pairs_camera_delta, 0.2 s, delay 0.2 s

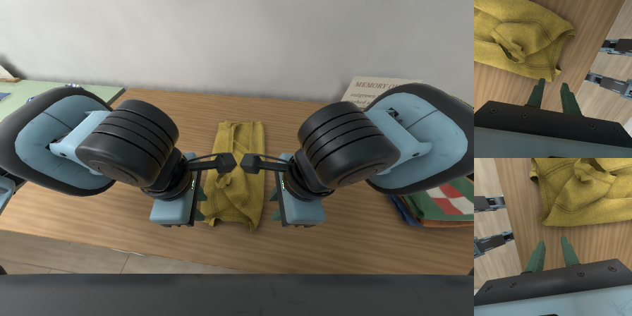R 83 105 340, -13 56 82, 1 -82 57, 31. L -79 104 337, 14 57 81, 0 82 -57, 31. Base. Head 0 52. Camera 1228, 0 -62 -79

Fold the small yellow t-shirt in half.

R: position x=+1 y=+0 z=+0 | L: position x=+1 y=+0 z=+0 | base forward=+7 left=+47 turn_left=-4.2 | head pan=+0.1 tilt=+0.0
